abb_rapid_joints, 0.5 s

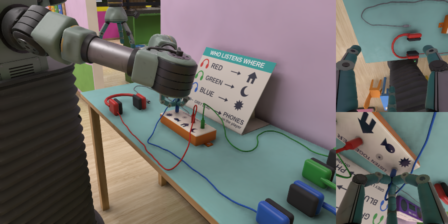R joints 40 74 -45 125 92 -99 -4, 430 -396 813, 33 -5 -94, 16 99 0, 4, tips 0 -11 133, 8 5 132, -8 5 134. L joints 104 2 -87 78 -117 119 -53, 487 -62 997, 0 0 -100, 0 -100 0, 142, tips 0 82 147, 71 -41 147, -71 -41 147. Torso joints 282. Camera -374 -880 1196, 77 50 -40, 55 -84 0
T_ROB_R: MoveAbsJ [39.6,73.7,-44.9,125.2,91.7,-99.3,-4.1], vmax, fine, tool0;
T_ROB_R: g_MoveTo 3.9;
T_ROB_R: Set_thumb [0.0,-10.9,132.6];
T_ROB_R: Set_index [8.0,5.3,132.0];
T_ROB_R: Set_middle [-8.1,4.6,134.0];
T_ROB_L: MoveAbsJ [104.1,2.3,-86.9,78.4,-117.0,118.6,-52.8], vmax, fine, tool0;
T_ROB_L: g_MoveTo 142.1;
T_ROB_L: Set_thumb [0.0,82.0,146.6];
T_ROB_L: Set_index [71.1,-41.0,146.5];
T_ROB_L: Set_middle [-71.1,-41.0,146.5];
Set_torso [281.9];

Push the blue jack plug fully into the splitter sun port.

T_ROB_R: MoveAbsJ [38.0,73.2,-45.4,124.7,89.7,-97.8,-4.5], vmax, fine, tool0;
T_ROB_R: g_MoveTo 0.0;
T_ROB_R: Set_thumb [0.0,-4.9,129.5];
T_ROB_R: Set_index [1.0,0.4,127.0];
T_ROB_R: Set_middle [0.9,-0.3,127.0];
T_ROB_L: MoveAbsJ [104.1,2.0,-87.1,77.7,-117.0,118.6,-53.2], vmax, fine, tool0;
